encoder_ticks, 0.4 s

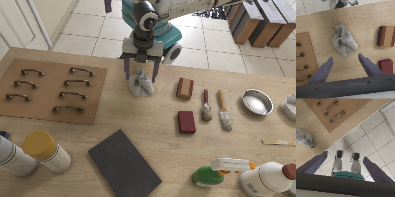R joints 136 -2 -97 70 -43 97 -107, 366 70 250, 0 0 -100, 0 -100 0, 128. L joints -17 127 17 101 124 -81 64, 410 406 117, 0 0 -100, -70 71 0, 90. Torso joints 229. Camera 728 748 666, -41 -37 -83, -75 65 8
3598,2021,940,2849,1554,3157,829,128,1859,3490,2242,3194,3458,1125,2773,90,229

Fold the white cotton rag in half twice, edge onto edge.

3598,2021,940,2849,1554,3157,829,128,1845,3454,2260,3205,3422,1118,2603,85,229
